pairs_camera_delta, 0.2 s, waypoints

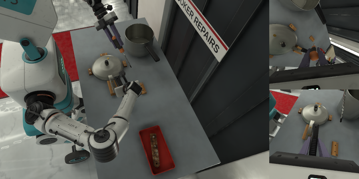R -75 -11 1037, -27 -5 96, 91 -33 24, 32. L -90 -252 1001, 47 82 33, 79 -22 -57, 29. Base. Camera 971, 2 -51 -86

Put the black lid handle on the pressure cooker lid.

R: position x=+3 y=-17 z=+12 rotation rx=-0.6 ry=+3.5 rz=+3.7 grip=-32 | L: position x=+0 y=+0 z=+0 rotation rx=-0.1 ry=+0.0 rz=+0.0 grip=-10
